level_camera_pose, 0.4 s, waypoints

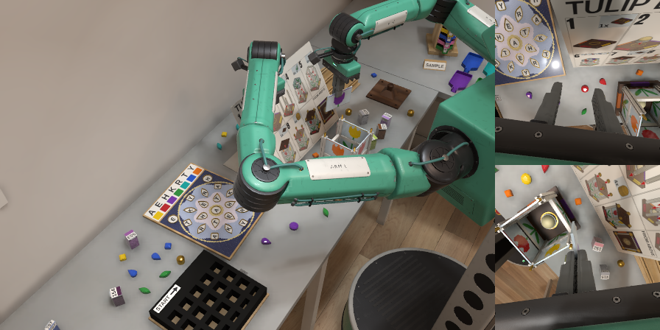R 259 918 1157, 1 100 0, -52 1 85, 2. L 37 914 1033, 0 100 -1, 77 1 64, 40. Base. Camera 1176, -1 73 68, 100 1 0
R565730539501600500448501585002 L509729508500600499577501564040 B500500500

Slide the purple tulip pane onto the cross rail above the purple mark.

R562734527500600500422500563000
